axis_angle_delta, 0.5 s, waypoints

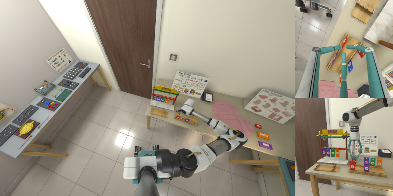R 463 -403 127, 4 -1 -100, 93 -36 4, 21, tips 0 -17 200, 15 8 200, -15 9 200. Base. Camera 46 -13 1196, 53 -1 -85, -3 -100 -1

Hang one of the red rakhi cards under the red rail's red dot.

position: 0.2 -0.1 -2.8; rotation: -0.70 0.10 0.71 0.7; gripper: 2.1; index: 0.0 0.0 0.0; middle: 0.0 -0.1 0.0
base: 0.0 0.0 0.0
